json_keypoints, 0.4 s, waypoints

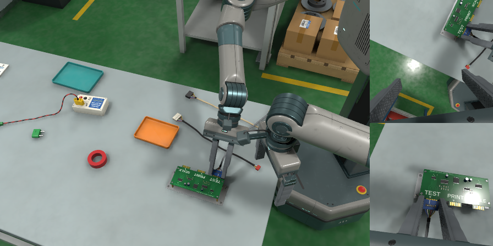R 685 263 45, 30 45 -84, 83 -55 0, 31. L 595 410 224, 0 0 -100, 0 -100 0, 128. Camera 873 809 1056, -10 -60 -79, -97 23 -5
{"right": {"points": [649.3, 208.3, 145.7, 664.0, 276.7, 44.9, 706.6, 248.4, 44.9]}, "left": {"points": [594.9, 410.5, 344.2, 594.8, 336.4, 224.3, 594.6, 484.4, 224.1]}}

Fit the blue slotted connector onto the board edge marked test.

{"right": {"points": [655.0, 218.1, 144.6, 683.7, 279.2, 44.9, 700.4, 268.1, 44.9]}, "left": {"points": [595.5, 411.1, 343.4, 595.4, 337.0, 223.5, 595.3, 485.0, 223.3]}}
